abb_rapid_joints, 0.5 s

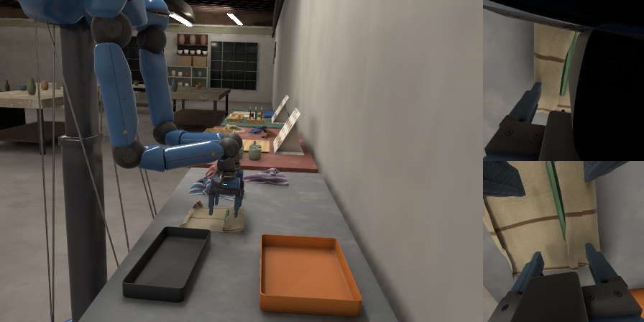R joints -22 0 97 1 -99 -68, 405 -84 850, -4 0 -100, 100 0 -4, 76. L joints -29 5 92 1 -98 -61, 412 30 849, -3 0 -100, -100 0 3, 76. Torso joints 768. Base. Camera 523 -1439 1342, -4 97 -22, 100 5 4
T_ROB_R: MoveAbsJ [-21.5,0.2,97.1,1.0,-99.2,-68.2], vmax, fine, tool0;
T_ROB_R: g_MoveTo 75.7;
T_ROB_L: MoveAbsJ [-28.9,4.9,91.6,0.7,-98.2,-61.2], vmax, fine, tool0;
T_ROB_L: g_MoveTo 75.8;
Set_torso [768.2];
Set_base [0.0,0.0,0.0];

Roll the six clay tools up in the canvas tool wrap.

T_ROB_R: MoveAbsJ [-22.4,-1.8,95.6,1.2,-96.3,-67.4], vmax, fine, tool0;
T_ROB_L: MoveAbsJ [-29.6,3.5,89.5,1.3,-95.7,-60.4], vmax, fine, tool0;
Set_base [-0.1,0.2,0.0];
